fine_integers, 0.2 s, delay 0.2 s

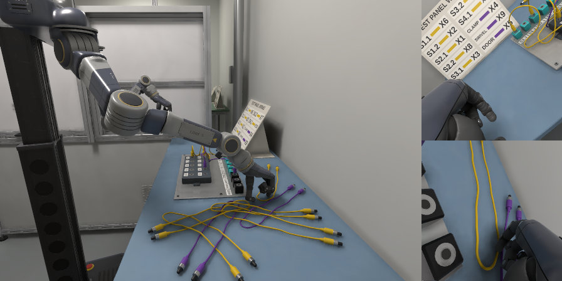R 596 -463 6, 4 -25 -97, 99 16 0, 33, tips 15 14 110, 15 80 111, 6 43 74, -10 40 65, -21 39 58. L 420 291 175, 0 0 -100, -91 42 0, 13, tips 15 -27 125, 15 -66 125, 6 -44 75, -10 -40 66, -22 -39 59. Base. Camera 190 -1059 405, 34 90 -26, 93 -36 -1
59613,-46319,560,18962,22406,-2523,3281,1518,1392,10973,1521,7996,11053,589,4349,7407,-962,4016,6508,-2148,3850,5787,42002,29144,17529,-16915,26450,28,1291,1522,-2708,12461,1514,-6631,12542,638,-4368,7456,-961,-4031,6593,-2167,-3878,5947,0,0,0

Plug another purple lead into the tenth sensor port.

59677,-46300,1300,18961,22404,-2525,3337,1487,1363,11003,1505,8033,11043,568,4369,7454,-964,4016,6550,-2151,3917,5893,41990,29150,17531,-16917,26456,12,1261,1531,-2692,12464,1558,-6625,12571,633,-4360,7458,-982,-4010,6666,-2152,-3876,5953,0,4,-2
